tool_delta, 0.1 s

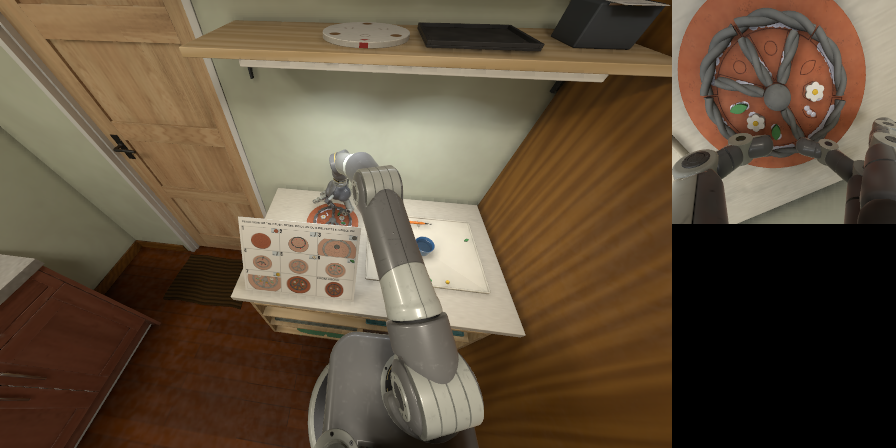R 7 800 745, -5 100 4, -80 -6 59, 27, tips 0 -25 158, 30 117 164, 0 25 161, -30 118 163. Base. Camera 1701, 0 77 63, 100 0 0

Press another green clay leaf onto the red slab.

R500517492496500500534t500481513i500507494m500517514r500506495 B500500500
